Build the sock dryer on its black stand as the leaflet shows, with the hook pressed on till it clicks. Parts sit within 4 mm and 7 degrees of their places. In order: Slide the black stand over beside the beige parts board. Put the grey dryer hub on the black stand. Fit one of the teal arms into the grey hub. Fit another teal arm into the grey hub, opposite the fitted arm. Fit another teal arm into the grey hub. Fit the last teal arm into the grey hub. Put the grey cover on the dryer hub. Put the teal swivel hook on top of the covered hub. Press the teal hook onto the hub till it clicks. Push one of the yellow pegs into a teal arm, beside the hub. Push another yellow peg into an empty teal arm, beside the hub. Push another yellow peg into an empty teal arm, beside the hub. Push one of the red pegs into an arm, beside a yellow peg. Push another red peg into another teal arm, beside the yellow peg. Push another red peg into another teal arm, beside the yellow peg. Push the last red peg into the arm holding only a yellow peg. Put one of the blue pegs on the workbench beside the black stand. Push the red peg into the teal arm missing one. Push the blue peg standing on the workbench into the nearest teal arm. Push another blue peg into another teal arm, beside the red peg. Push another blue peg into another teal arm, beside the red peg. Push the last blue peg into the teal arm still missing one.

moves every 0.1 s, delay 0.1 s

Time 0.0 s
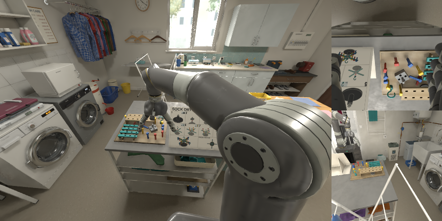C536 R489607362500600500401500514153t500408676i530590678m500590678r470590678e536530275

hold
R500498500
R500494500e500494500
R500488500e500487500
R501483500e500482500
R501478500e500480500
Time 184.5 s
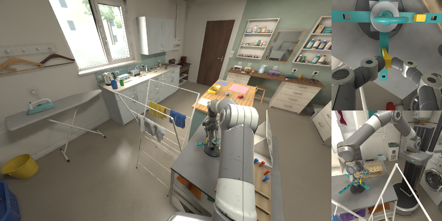C536 R588675402504599486509486401007t500486675i530594676m500516677r470595676e564563326

R500510501t500530483m500458475
R501520501e506509506
R501526500
R501526500
R501516500
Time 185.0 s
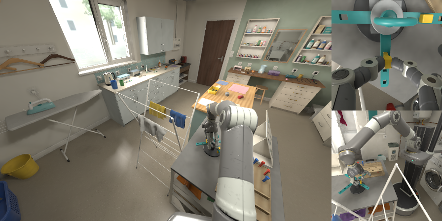C536 R588684402504599486509485401007t500486675i530594676m500516677r470595676e566567329

R502507500t500522489m500466483
Rt500507497m500487495
Rt500498501m500499500
Rt500497500m500501499
Rt500496500m500502499
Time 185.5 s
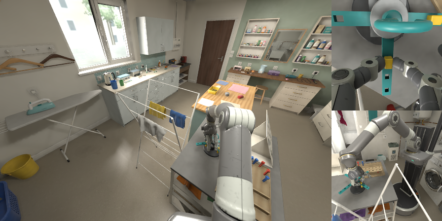C536 R588686403504599486509486401011t500484675i530594676m500519678r470595676e566568329

hold
Rt500497500i500502499r500502499
Rt500497500i500507497r500507497
Rt500497501i500516492m500499501r500515492
Rt500497501i500517490m500500501r500517490
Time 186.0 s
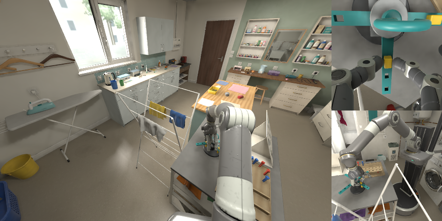C536 R588686402504599486509486401016t500481675i530599674m500520677r470599674e566568329

Ri500516489r500515491
Ri500511492r500510493
Ri500508494r500507495
R500498500t500499500i500506495r500506495
R500490499
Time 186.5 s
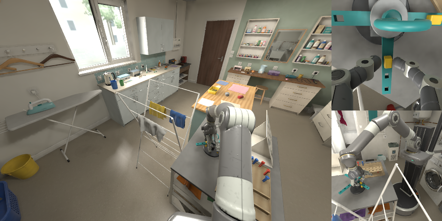C536 R588686402504599486509486401019t500479676i530619661m500520678r470619662e566568329

R501482499i500503497r500504497
R501482497i500503498r500503498
R501488496
R502494498i500501499r500500499
hold
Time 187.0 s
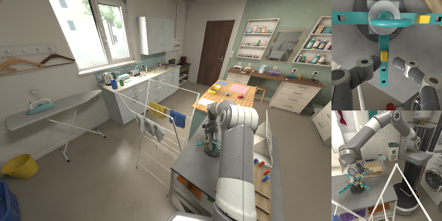C536 R589679401504599486509486401019t500478676i530624657m500520678r470624658e565564326

Rr500502498
hold
Rt500499500m500501500r500505496
Rt500490504m500510503r500503497
Rt500467508m500533507r500501499
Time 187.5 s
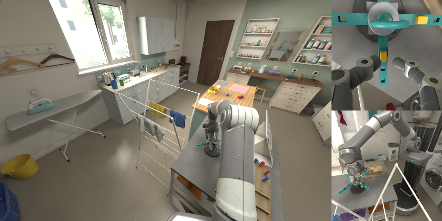C536 R589679401504599486509486401020t500477676i530624657m500521678r470624658e565564326

Rt500444504m500555503
Rt500444497m500557496r500501499
Rt500457492m500539493
Rt500477493
Rt500489496
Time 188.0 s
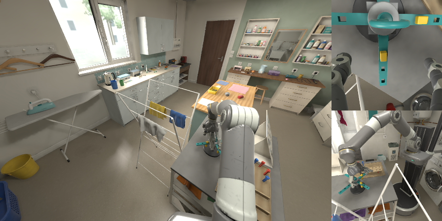C536 R589679401504599486509486401150t500414678i530624657m500587679r470625657e565564326

hold
R501500498t500502499m500496500
R506499487500498500500t500511500m500488500
R513498474501496500500t500511500
R520496459502494501500t500510499m500490499
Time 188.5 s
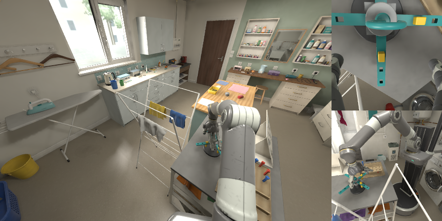C536 R591679397504599486511486402142t500416677i530624657m500581679r470625657e566560322

R525495448502492501500t500508499m500490499e513471464
R528495444501491501500t500507500m500489500e513472462
R529496443501491501500t500506500m500488500e509475463
R528496443501492501500t500507500m500488500e507477463
R528496442501492501500t500507500m500488500e507480463
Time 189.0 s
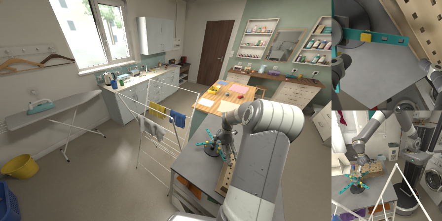C536 R605677368504600491527490404114t500427676i530624657m500564678r470625656e572545301

R528496443501491501500t500508500m500488500
R529496443501491501500t500508500m500488500
R529496443501492501500t500509499m500488495
R528496443501492501500t500509500m500488490
R528496443501491501500t500510500m500487483
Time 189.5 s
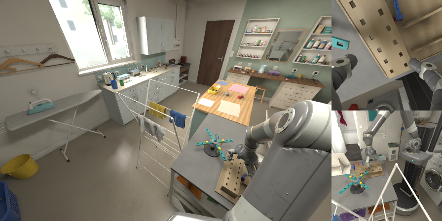C536 R623674333504600496545495411080t500439676i530624657m500543673r470625656e574537282

R528496443501491501500t500510500m500489487
R528496443500492501500t500510499m500490492
R528497443500492501500t500511493m500492498
R528497445501491502500t500512488
R527497447501491502500t500512484e509499479
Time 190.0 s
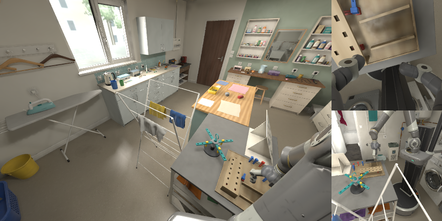C536 R637673304502600499558498419051t500454673i530624657m500528660r470625656e576534269

R523498455500493501500t500512488e509501483
R516501466500495501500t500509493m500499500
R509506481t500507498
R505510492t500503501
R502507498t500497503i500498502m500492497r500497503
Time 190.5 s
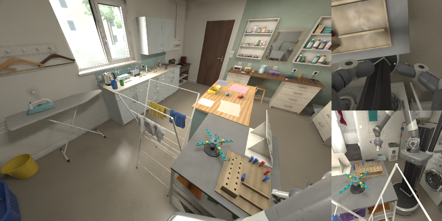C536 R646674286500600500566500425033t500470657i530624657m500526660r470625656e581535263

R500502500t500502500i500501500m500500501r500499500
Rm500502501
Rr500501499
Rr500503497 B500500499
Rr500503497 B500500495
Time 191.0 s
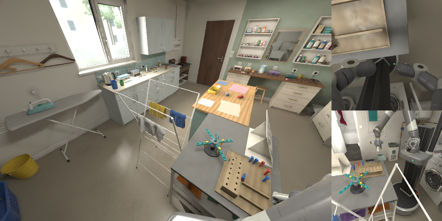C536 R646675285500600500566500425031t500471658i530625657m500525660r470621660e581535264

Rr500504496 B500500486
B500500476
Rr500505496 B500500466
R500500499 B500500457
R500500499 B500500449
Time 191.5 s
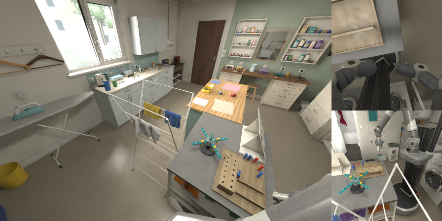C536 R646675285500600500566500425031t500472658i530625657m500526660r470623659e581535263

B500500442
B500500436
R500500499 B500500431
B500500427
B500500424
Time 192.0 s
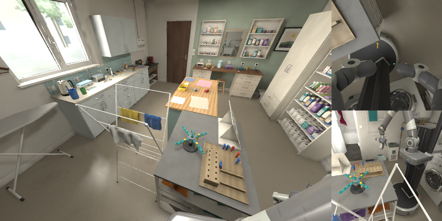C536 R646675285500600500566500425031t500472658i530625657m500526660r470625657e582535262

R500500500 B500500422
B500500421
B500500423
B500500425
B500500428
